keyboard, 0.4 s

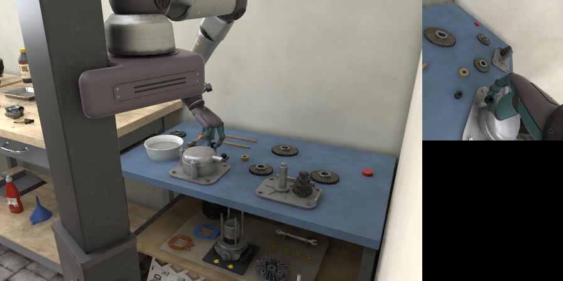R -1 488 1155, 0 100 0, 78 0 -63, 13, tips 13 33 123, 24 61 125, 11 62 124, -10 43 56, -22 42 51. Base. Camera 572, -1 38 92, 100 1 0

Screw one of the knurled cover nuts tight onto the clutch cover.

> d1 e7 x13
